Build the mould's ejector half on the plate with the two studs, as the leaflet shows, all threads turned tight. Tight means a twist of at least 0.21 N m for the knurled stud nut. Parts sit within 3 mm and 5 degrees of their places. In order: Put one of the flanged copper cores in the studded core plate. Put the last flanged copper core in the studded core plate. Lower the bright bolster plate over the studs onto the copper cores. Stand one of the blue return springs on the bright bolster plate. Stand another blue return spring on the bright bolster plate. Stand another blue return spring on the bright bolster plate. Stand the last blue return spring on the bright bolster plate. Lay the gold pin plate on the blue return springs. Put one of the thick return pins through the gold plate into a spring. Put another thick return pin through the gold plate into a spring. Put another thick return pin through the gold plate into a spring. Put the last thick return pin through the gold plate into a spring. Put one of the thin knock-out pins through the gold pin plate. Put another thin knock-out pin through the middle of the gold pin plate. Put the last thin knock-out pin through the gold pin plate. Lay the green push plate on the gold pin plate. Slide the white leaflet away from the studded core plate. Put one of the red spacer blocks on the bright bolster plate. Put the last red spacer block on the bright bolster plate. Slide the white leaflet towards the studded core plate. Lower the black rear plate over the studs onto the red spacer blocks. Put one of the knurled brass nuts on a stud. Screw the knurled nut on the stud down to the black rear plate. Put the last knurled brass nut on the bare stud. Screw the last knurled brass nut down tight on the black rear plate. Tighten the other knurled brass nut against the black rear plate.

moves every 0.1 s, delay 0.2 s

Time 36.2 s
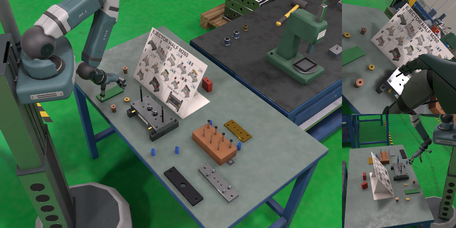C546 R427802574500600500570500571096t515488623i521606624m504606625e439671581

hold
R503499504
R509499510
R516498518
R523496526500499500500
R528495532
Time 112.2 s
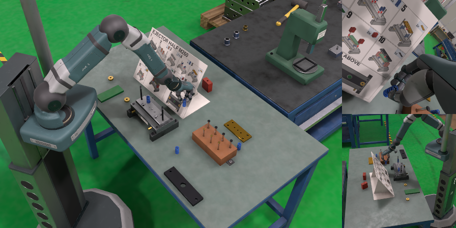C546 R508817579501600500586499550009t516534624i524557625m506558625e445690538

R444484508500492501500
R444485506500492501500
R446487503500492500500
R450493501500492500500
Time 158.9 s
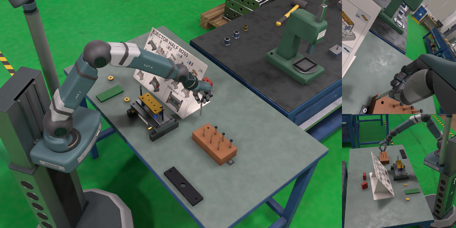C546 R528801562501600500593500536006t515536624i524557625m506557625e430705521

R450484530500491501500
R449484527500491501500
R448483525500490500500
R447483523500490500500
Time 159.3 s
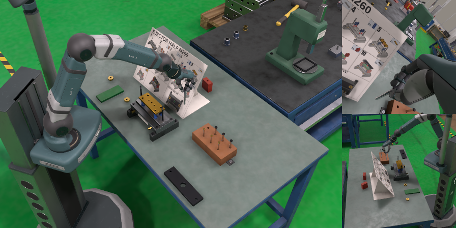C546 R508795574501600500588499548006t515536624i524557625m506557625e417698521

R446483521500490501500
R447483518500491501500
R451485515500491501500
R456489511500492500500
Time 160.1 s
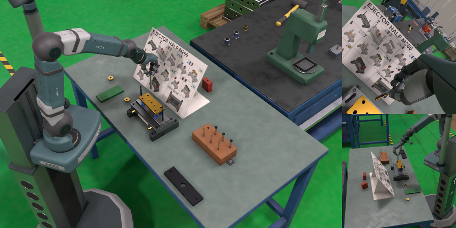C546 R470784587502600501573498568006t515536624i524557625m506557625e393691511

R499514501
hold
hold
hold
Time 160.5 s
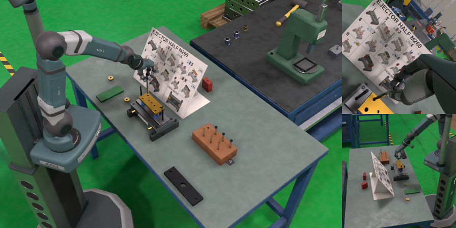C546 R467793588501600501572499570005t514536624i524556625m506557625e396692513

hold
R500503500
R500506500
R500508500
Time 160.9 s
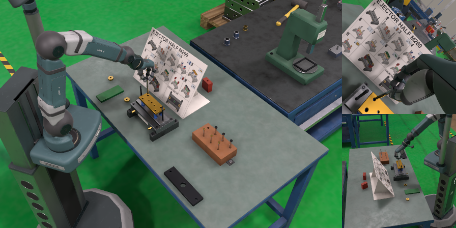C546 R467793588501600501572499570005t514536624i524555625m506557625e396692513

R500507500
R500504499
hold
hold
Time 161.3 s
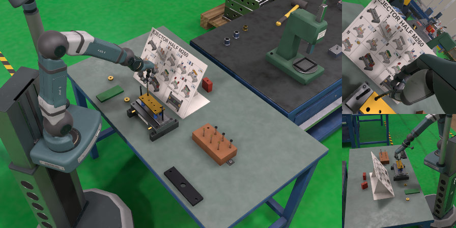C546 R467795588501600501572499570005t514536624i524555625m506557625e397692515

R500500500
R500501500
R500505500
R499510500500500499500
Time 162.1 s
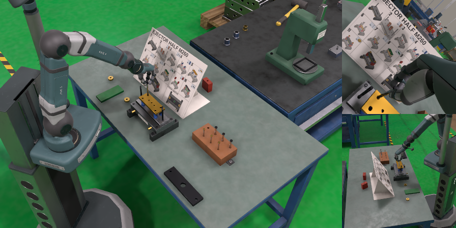C546 R467799588502600501571498570005t514536624i524555625m506557625e399692516

R500523500
R500523500
R500522500
R500520500t500503499i499499499
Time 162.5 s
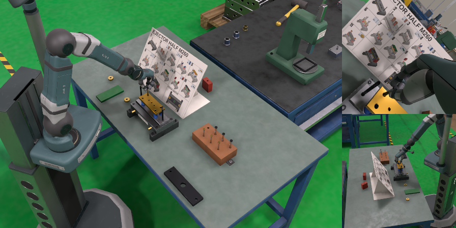C546 R467808588503600502571497570005t515536625i524556625m506557625e403694520

R500512500t500501500i500499500m500499500
Rt500499500i500501500m500501500
Rt500497500i500503500m500503500
Rt500497500i500504500m500504500
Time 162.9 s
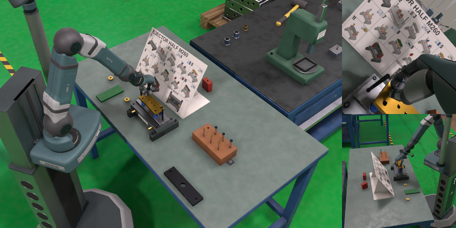C546 R467816588503600502571497570006t515536625i524556625m506558626e407696525

R500500500
Rm500501500
Ri500501500
hold
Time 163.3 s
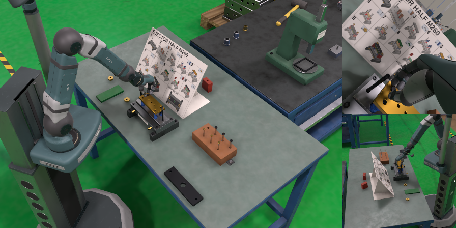C546 R467816588503600502571497570013t515533625i524560625m506561626e407696525

hold
R500494500
R501487499
R505480499500501500500
R511478498500502500500t500498499i500502500m500501499
R522485496500504500500
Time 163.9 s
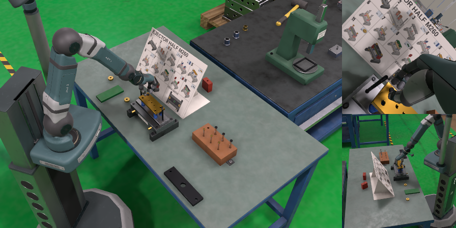C546 R467813588503600502571497570013t515533625i524560625m506561626e406695523

R532494493499506500500m500501500
R542501490499508501500
R549503486500510501500
R551504482500510500500
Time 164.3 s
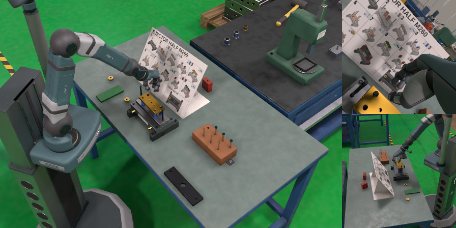C546 R475807586503600501575497566016t515531624i524562625m506562625e406695521

R551504479500510500500
R550504477500509500500
R550504475500509500500
R548503473500509500500
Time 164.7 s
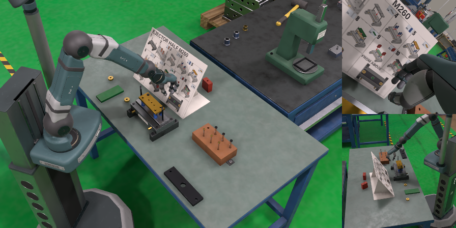C546 R495809580502600501583498555017t515531624i524562625m506563625e416699524

R547503471500509500500
R546503469500509500500
R544504467500509500500
R543503465500509500500
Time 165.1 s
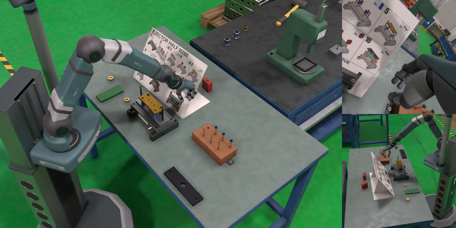C546 R515810570501600500590499544017t515531624i524562625m506563625e427704524

R541503464500509500500
R539503464500508500500
R536504465500507500500
R529506469500506500500
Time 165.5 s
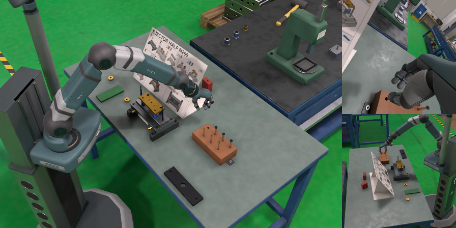C546 R532811557500600500595500532017t515531624i524562625m506563625e437710521

R522509474500505499500
R513514483500503499500
R507517491
R503512496500501500500
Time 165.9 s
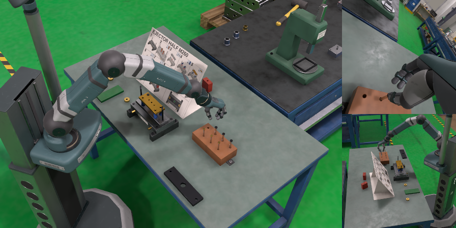C546 R545814545499600500597501523017t515531624i524562625m506563625e444715517

R501505498
hold
hold
R500507500
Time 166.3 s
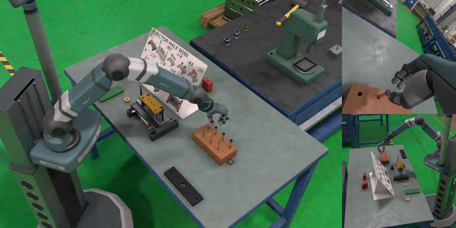C546 R547819543500600500598500521017t515531624i524562625m506563625e447718517

R500514500
R500518500
R500517500
R499511500
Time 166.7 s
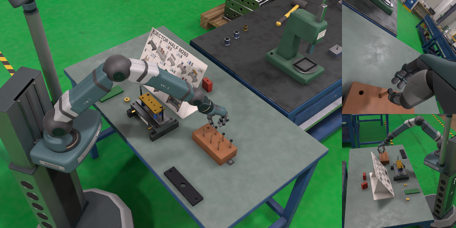C546 R547822543500600500598500521017t515531624i524562625m506563625e448719517

hold
hold
R500500500t501504501i500495500m500495500
hold
Rt500504500i500495500m500495500
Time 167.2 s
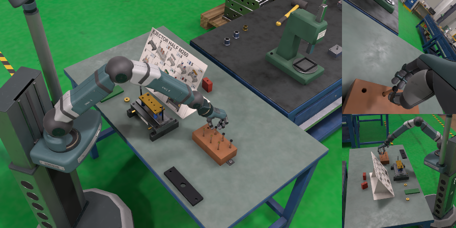C546 R547826543500600500598500521017t515531624i524562625m506563625e450721517

Rt500506500i500495500m500495500
Ri500495500m500495500
Rt500500499i500494500m500500499
Rt500504498i499499499m500498498
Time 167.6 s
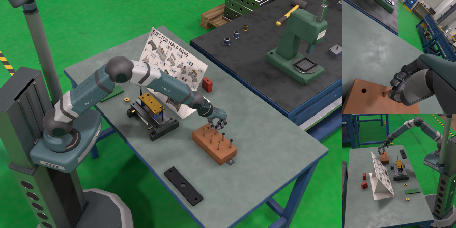C546 R547826543500600500598500521007t515535625i524557626m506557626e450722518

Rt500507498
R500499500m500497499
R500491500t501505499i500499500
R500480500
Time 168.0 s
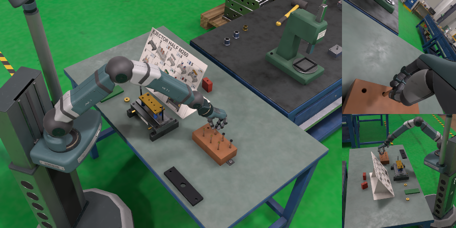C546 R547826543500600500598500521005t515535624i524555625m506556625e450722518

R500467500
R499458501
R495459504500499500500
R490466509500498500500
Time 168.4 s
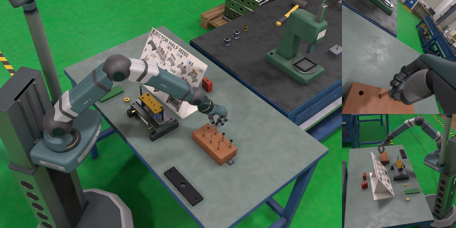C546 R547819543500600500598500521005t516536625i524556626m506557625e447718517

R483477517500496500500
R477484523500495500500t499504499i499497499
R469488529500493500500
R462488532500492500500
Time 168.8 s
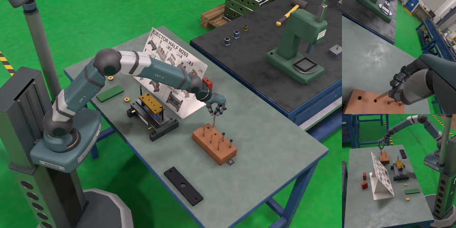C546 R543805546500600500597500524005t516536625i524556626m506557625e440711517

R458488533500492500500
R457488532500492500500
R456488531500492500500
R454487530500492501500
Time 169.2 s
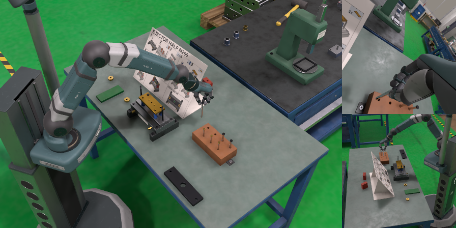C546 R528800558501600500594499534005t515536625i524555626m506557625e429704519

R452487528500492501500
R451487526500491500500
R451487524500491500500
R450486522500491501500
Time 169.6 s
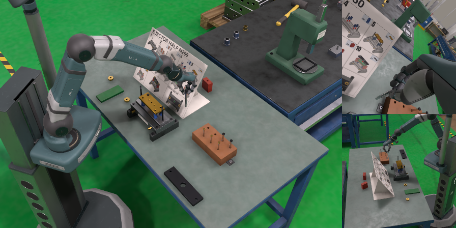C546 R510795570501600500589499545005t515536625i524555626m506557625e417698519

R449486519500491501500
R448486517500491500500
R448485515500491500500
R448486512500491501500
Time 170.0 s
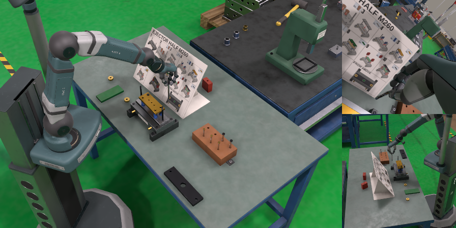C546 R490789578501600500583499556005t515536625i524555626m506557625e404693516

R453489509500492501500
R460493507500493501500
R471505505500495500500
R482518503500497500500
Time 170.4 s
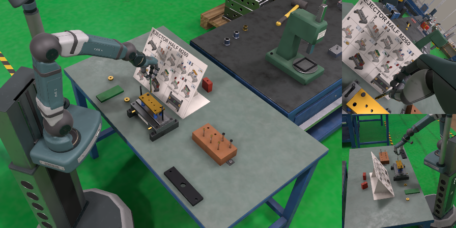C546 R469784582501600501575499566005t515536625i524555626m506557625e391691508

R491524502
R496522502500499501500
R499513501
hold
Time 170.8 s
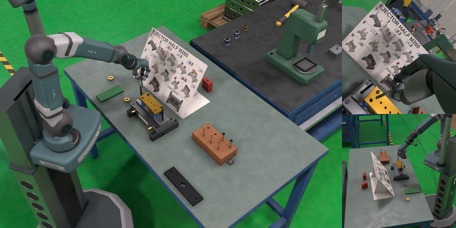C546 R461789583501600501571498570005t515536625i524555626m506557625e389691507

hold
hold
hold
R500503500
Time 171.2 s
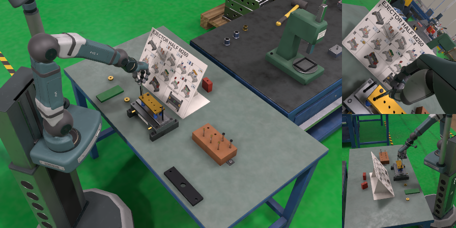C546 R461793583501600501571499570005t515536625i524555626m506557625e391691509

R499505500
R499507500
R500507500
hold
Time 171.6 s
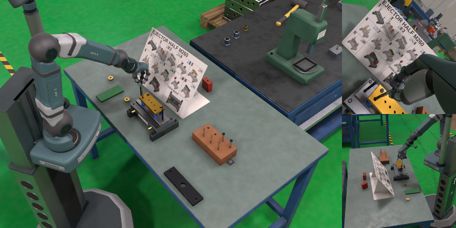C546 R461794583501600501571499570005t515536625i524555626m506557625e391691509

hold
hold
R500506499
R500513499
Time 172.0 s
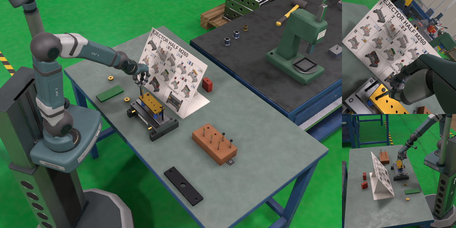C546 R461796583501600501571499570005t515536625i524555626m506557625e392691510

R500519499
R500522499500501501500
R500525500
R500527500500500500500
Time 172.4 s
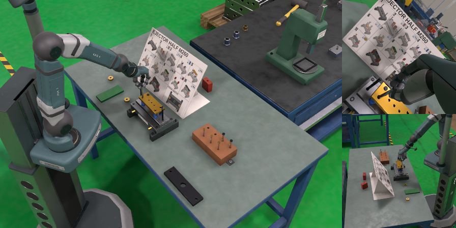C546 R461800583501600501571499570005t515536625i524555626m506557625e394691512

R500527500t501505498
R500524499t501504499i500499499m500498499
R500515499t500501500i500499500m500499500
Rt500499500i500501500m500501500
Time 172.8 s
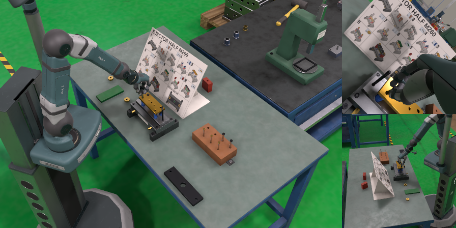C546 R461811583500600501571499570005t515536625i524555626m506557625e401693518

Rt500497500i500503500m500503500
R500499500t500496500i500504500m500504500
hold
Rt500499500i500504500
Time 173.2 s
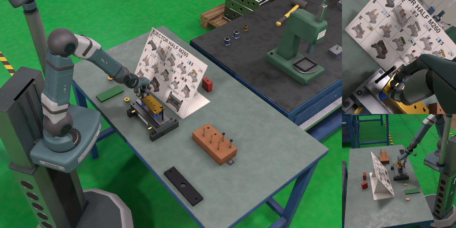C546 R461815583500600501571499570008t515534625i524556626m506558626e403694521

Rt500501500i500502500
hold
hold
R500494500
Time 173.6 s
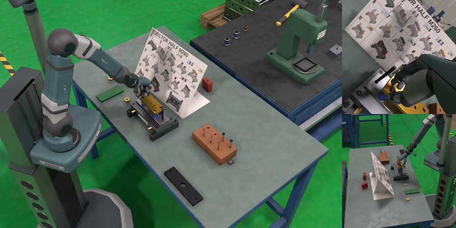C546 R461815583500600501571499570014t515532625i524561626m506561626e403694521

R501488500
R506480499500501500500
R513477499500503500500t500498500i499502500m500502500
R524484498500505500500
R534495496500506500500
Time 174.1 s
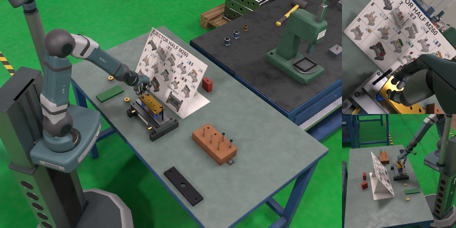C546 R462811583501600501572499570014t515532625i524561626m506561626e401693518

R545502493500508500500
R552504489500509500500
R554504485500510500500
R554503482500510500500
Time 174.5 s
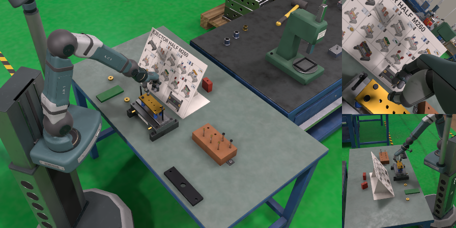C546 R475807582500600501577499563017t515530625i523563626m506563626e405694519

R554503480500510500500
R553504477500509499500
R551504475500509499500
R550503472500509499500
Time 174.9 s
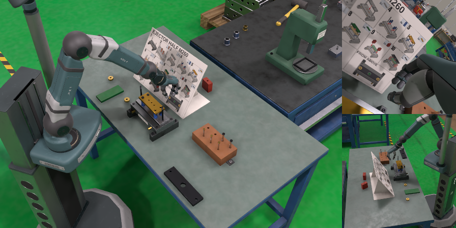C546 R496808576499600500586500551018t515530625i523563626m506563626e416699522

R549503470500509499500
R547504468500509500500
R546503467500509500500
R545503465500508499500
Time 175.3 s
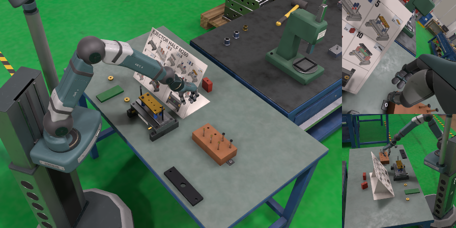C546 R517810566500600500592500540018t515530625i523563626m506563626e428704522

R543503463500508499500
R541503462500508500500
R539503461500508500500
R536503462500507499500
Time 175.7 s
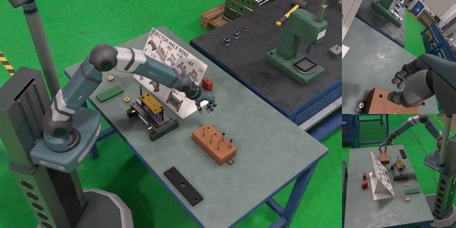C546 R535811552500600500596500528018t515530625i523563626m506563626e438710519

R530506466500506499500
R523509472500505499500
R514515482500503500500
R507517490
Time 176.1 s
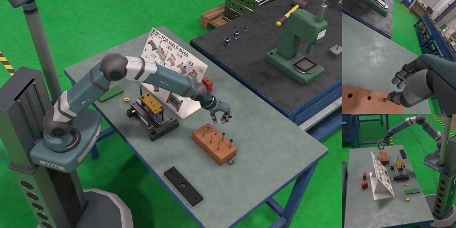C546 R550813538500600500598500518018t515530625i523563626m506563626e447717515

R502513495
R501505498500500499500
hold
hold
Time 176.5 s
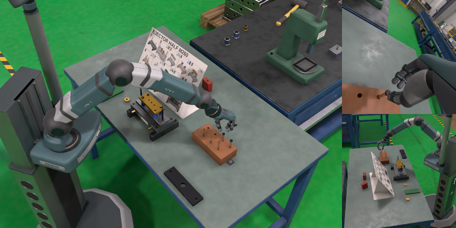C546 R554819533499600500599501515018t515530625i523563626m506563626e451722513

R500506500
R500513500
R499518500
R500518500
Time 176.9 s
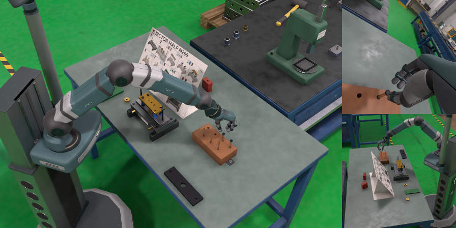C546 R554820533500600500599500515018t515530625i523563626m506563626e451722513

R500512500
R500504500
hold
Rt500507500i500494500m500494500
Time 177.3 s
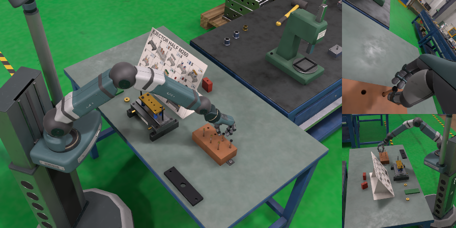C546 R554826533500600500599500515018t515530625i523563626m506563626e453725514

hold
Rt500507499i500493499m500494499
Rt500507499i500493499m500493499
Rt500503499i500499499m500498499
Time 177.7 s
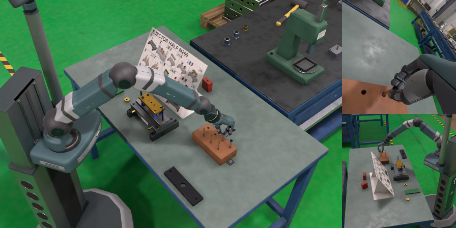C546 R554826533500600500599500515008t515536625i523558626m506558626e453725514

Rt500506498i500499499m500498498
R500499500
R500491500m500497499
R500480500
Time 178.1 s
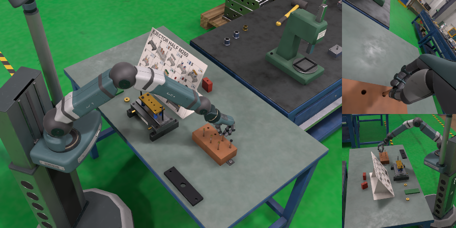C546 R554826533500600500599500515006t515537625i524556625m507558626e453725514

R500467500
R499459501
R495458505
R488464510500498500500
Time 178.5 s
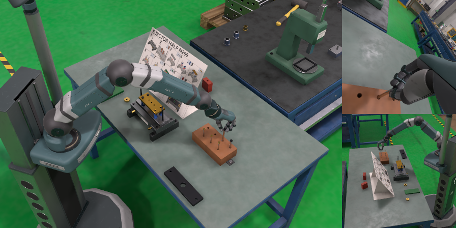C546 R554817533500600500599500515005t515537625i524557625m507558626e451722513

R479475516500497500500
R472482522500495500500
R464485528500494501500
R458485531500493501500
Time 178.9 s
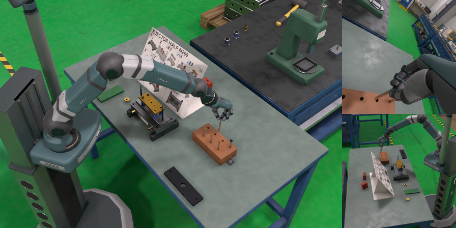C546 R548804538501600500598499518005t515537625i524557625m507558626e443714514

R454484532500493500500
R452484531500492500500
R451484529500492500500
R450484527500492501500
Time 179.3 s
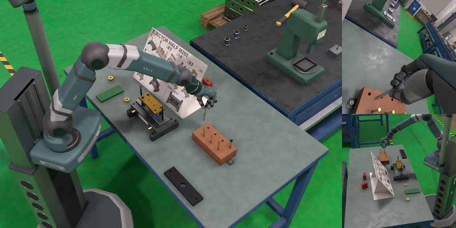C546 R531797550501600500596499528005t515537625i524557625m507558626e431705516

R449483524500492501500
R448482522500492500500
R447483520500492500500
R448483518500492501500
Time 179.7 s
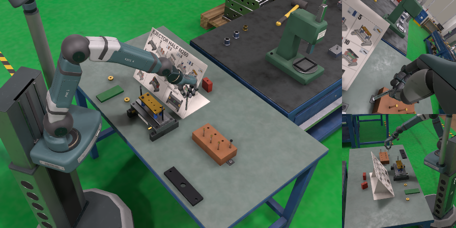C546 R511791559501600500592499539005t515537625i524557625m507558626e415697515

R452485515500493501500
R458489512501494501500
R468503508500495501500
R479516505500497501500t501504499m499496498
